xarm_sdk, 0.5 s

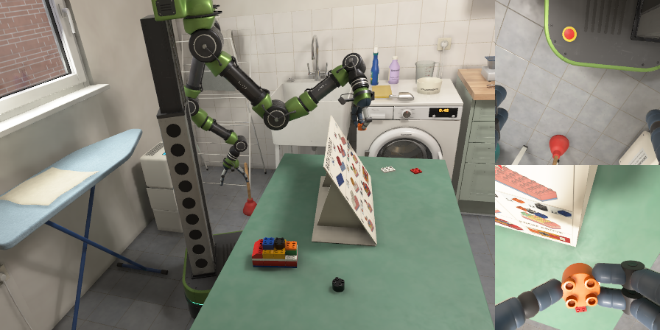R 616 -370 1085, 1 -9 -100, -2 100 -9, 24, tips 0 -20 128, 12 20 130, -12 21 131. L 104 220 614, 4 -1 -100, -100 0 -4, 126, tips 0 75 145, 12 -74 147, -12 -74 147. Base. Camera 131 -1641 1627, 3 90 -44, 99 -9 -11
right.set_servo_cartesian([616.1, -370.2, 1084.9, -174.6, 0.2, -178.9])
right.set_gripper_position(159)
right.move_thumb(0.0, -19.9, 128.3)
right.move_index(11.5, 20.5, 130.3)
right.move_middle(-11.5, 21.2, 130.6)
left.set_servo_cartesian([103.8, 219.7, 613.6, -177.9, -0.3, -90.2])
left.set_gripper_position(850)
left.move_thumb(0.0, 75.2, 145.4)
left.move_index(11.5, -74.0, 146.6)
left.move_middle(-11.5, -74.0, 146.6)
base.move(0.0, 0.0, 0.0)

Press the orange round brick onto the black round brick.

right.set_servo_cartesian([547.5, -502.1, 1162.9, -172.5, -1.8, -182.4])
right.set_gripper_position(59)
right.move_thumb(0.0, -12.6, 125.5)
right.move_index(11.5, 13.6, 127.3)
right.move_middle(-11.5, 13.3, 127.4)
left.set_servo_cartesian([103.9, 219.5, 613.7, -177.9, -0.3, -90.2])
left.move_index(11.5, -74.1, 146.5)
left.move_middle(-11.5, -74.1, 146.5)
base.move(-0.1, 0.0, 0.0)
